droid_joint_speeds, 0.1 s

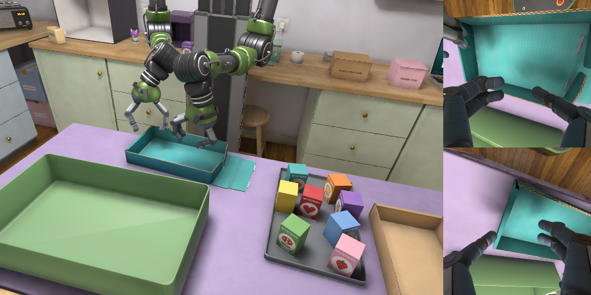R joints -27 -9 107 -41 -86 -80, 456 -114 80, 27 11 -96, -38 93 0, 66, tips 0 -42 141, 12 42 144, -12 41 142. L joints -21 13 88 -19 -105 -80, 517 44 94, -4 -35 -94, 10 93 -35, 40, tips 0 30 130, 12 -27 131, -12 -27 131. Torso joints 718. Base. Camera 1205 279 577, -81 -15 -57, -23 97 6

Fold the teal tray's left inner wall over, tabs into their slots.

[0.09, 0.09, -0.07, 0.46, 0.70, -1.24, 0.48, 0.000, 0.000, 0.000, 0.000, 0.000, 0.000, 0.000, 0.000, 0.000, 0.52, -0.19, 0.22, -0.21, 0.14, -0.51, 0.74, 0.000, -0.050, -0.030, 0.000, 0.057, -0.018, 0.000, 0.047, -0.016, 0.000, 0.000, 0.000, 0.00]
